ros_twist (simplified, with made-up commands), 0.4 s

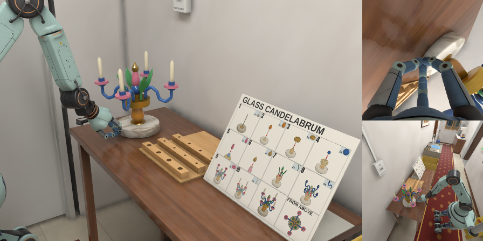R 470 -91 35, 67 6 -74, 73 6 68, 0, tips 0 -7 147, 7 4 147, -6 4 147. Base. Camera -361 -1297 669, 65 66 -38, 71 -70 -1

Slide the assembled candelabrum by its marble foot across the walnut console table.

twist: {linear: {x: 0.036, y: 0.001, z: -0.019}, angular: {x: 0.00, y: 0.00, z: 0.00}}
gripper: {position: 0.000}
thumb: {thumb_x: 0.000, thumb_y: 0.000, thumb_z: 0.000}
index: {index_x: 0.000, index_y: 0.000, index_z: 0.000}
middle: {middle_x: 0.000, middle_y: 0.000, middle_z: 0.000}
cmd_vel: {linear: {x: 0.000, y: 0.000}, angular: {z: 0.000}}
